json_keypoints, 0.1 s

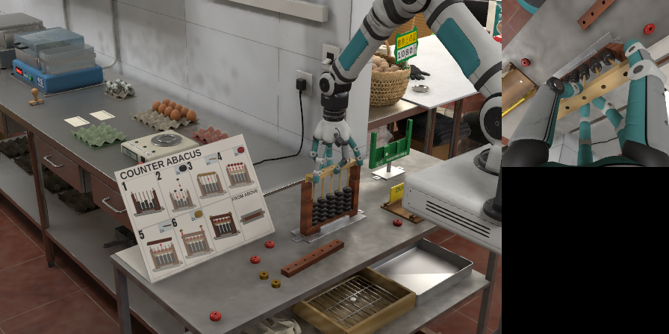R 626 -36 190, 0 0 -100, 100 4 0, 21, tips 0 -20 146, 89 -29 145, 12 14 145, -11 14 145, -90 -29 145. Base. Camera -635 1212 987, 73 -55 -41, -61 -79 0
{"arm": {"points": [626.4, -36.6, 310.5, 605.5, -37.1, 190.5, 646.9, -35.4, 190.4], "thumb": [0.0, -19.9, 145.6], "index": [89.1, -28.7, 145.0], "middle": [12.0, 14.2, 145.0], "ring": [-11.1, 13.7, 145.1], "little": [-89.6, -28.6, 145.0]}, "base": [0.0, 0.0, 0.000]}

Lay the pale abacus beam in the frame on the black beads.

{"arm": {"points": [626.4, -35.9, 294.6, 613.0, -36.0, 174.6, 639.2, -35.0, 174.6], "thumb": [0.0, 2.5, 131.0], "index": [89.4, -28.8, 144.5], "middle": [16.4, 0.5, 139.8], "ring": [-15.7, -2.9, 138.7], "little": [-89.4, -28.4, 145.1]}}
